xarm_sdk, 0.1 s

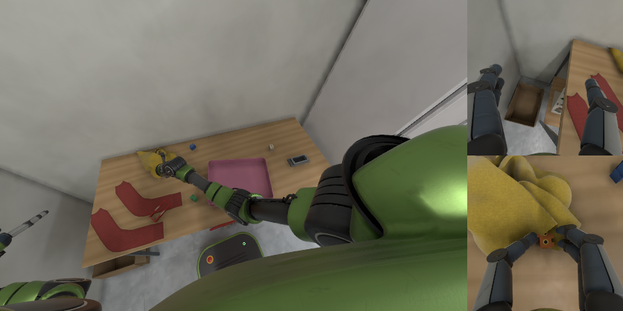R 643 153 28, 57 -2 -82, -4 -100 0, 19, tips 0 -18 144, 12 18 146, -12 18 146. L 497 682 184, 79 3 -61, 10 -99 8, 126, tips 0 75 145, 12 -74 147, -12 -74 147. Base. Camera 99 -23 821, 51 -21 -84, -37 -93 0
right.set_servo_cartesian([642.8, 153.5, 28.1, -179.8, -35.1, -2.5])
right.set_gripper_position(128)
right.move_thumb(0.0, -18.0, 144.3)
right.move_index(11.5, 18.3, 146.4)
right.move_middle(-11.5, 17.8, 146.3)
left.set_servo_cartesian([497.4, 681.7, 183.5, 172.1, -52.2, 11.9])
left.set_gripper_position(850)
left.move_thumb(0.0, 75.2, 145.4)
left.move_index(11.5, -74.1, 146.5)
left.move_middle(-11.5, -74.1, 146.5)
base.move(0.0, 0.0, 0.0)

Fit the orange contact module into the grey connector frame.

right.set_servo_cartesian([640.8, 152.3, 31.1, -179.8, -35.1, -2.5])
right.set_gripper_position(29)
right.move_thumb(0.0, -8.0, 140.5)
right.move_index(11.5, 8.1, 143.3)
right.move_middle(-11.5, 7.8, 143.2)
left.set_servo_cartesian([497.6, 681.9, 183.3, 172.2, -52.3, 11.9])
